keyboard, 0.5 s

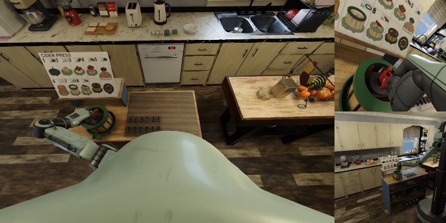R -520 750 366, 3 99 15, 50 -14 85, 0, tips 28 53 97, 23 59 149, 8 52 90, -14 48 80. Base. Camera 1743, 0 87 50, 100 0 0

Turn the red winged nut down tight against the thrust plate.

> d16 r31 s2
